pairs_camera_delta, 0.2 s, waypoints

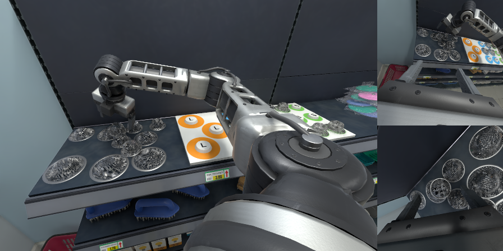R -253 -20 554, -27 56 79, 91 42 2, 98. L -280 56 147, 7 3 100, 99 -10 -7, 83. Base. Head -58 33. Camera 1374, 0 -84 -54

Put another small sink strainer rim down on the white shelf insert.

R: position x=-7 y=+13 z=+19 rotation rx=+0.0 ry=-0.1 rz=+0.1 grip=-35 | L: position x=+0 y=+0 z=+0 | base forward=+0 left=+0 turn_left=+0.0
